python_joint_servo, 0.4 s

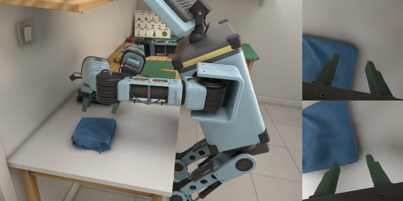R joints 113 14 -93 109 65 -79 93, 455 43 90, 27 19 -94, 10 -98 -17, 50. L joints 117 10 -96 74 77 -89 -110, 593 60 87, 15 19 -97, 10 -98 -18, 51. Torso joints 372. Base. Camera 182 982 691, 10 -87 -49, -98 -16 9
right.servo_j([1.967, 0.249, -1.623, 1.909, 1.132, -1.371, 1.631])
right.gripper.move(0.050)
left.servo_j([2.047, 0.179, -1.680, 1.298, 1.346, -1.559, -1.916])
left.gripper.move(0.051)
torso.move(0.372)
base.move(0.000, 0.000, 0.000)

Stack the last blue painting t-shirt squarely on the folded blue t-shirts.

right.servo_j([1.904, 0.210, -1.664, 1.859, 1.057, -1.338, 1.640])
right.gripper.move(0.047)
left.servo_j([1.994, 0.203, -1.702, 1.308, 1.302, -1.514, -1.911])
left.gripper.move(0.048)
